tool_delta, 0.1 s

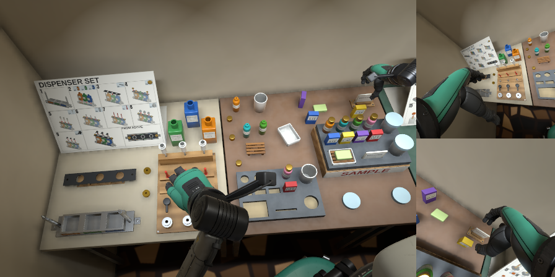R 531 902 710, 1 100 0, -7 0 100, 57, tips 15 10 124, 24 82 125, 6 83 125, -10 40 66, -21 39 60. L -52 630 216, -1 100 0, 54 0 -84, 96, tips 15 12 123, 21 -106 124, 4 -106 125, -13 -107 122, -28 -104 102. Base. Camera 1056, -5 87 50, 100 6 0

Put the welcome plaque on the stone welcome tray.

R472530530500500500500t500500500i500500500m500500500r500500500l500500500 L500500500
